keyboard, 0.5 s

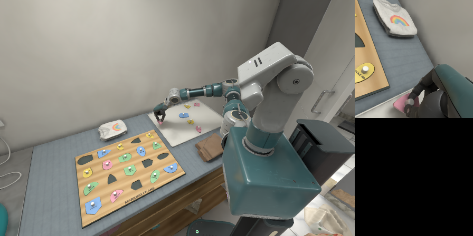R -107 654 859, 2 100 1, -93 2 37, 2, tips 15 34 124, 16 57 125, 7 44 64, -10 41 58, -21 41 52. Base. Camera 735, 1 60 80, 100 -2 0

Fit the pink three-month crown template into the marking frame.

> a78 f5 s73 i1 e34 x2 ring -1 1 -1
